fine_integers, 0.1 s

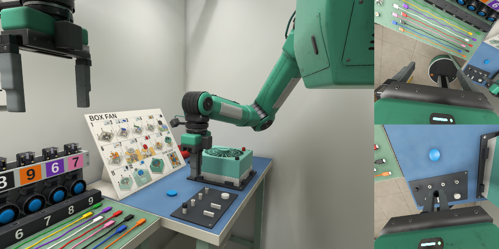R 400 -144 101, 0 0 -100, -22 -98 0, 13. L 529 230 322, 0 0 -100, 0 -100 0, 110. Base. Camera 228 511 336, 29 -95 -13, -96 -30 1
40008,-14442,10075,-31208,3457,-55,1270,52944,22992,32154,31406,-1,-37,11000,0,0,0

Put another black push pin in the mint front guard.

40244,-19402,13134,-31222,3447,-18,0,52920,22935,32185,31417,0,-45,11000,3,5,5
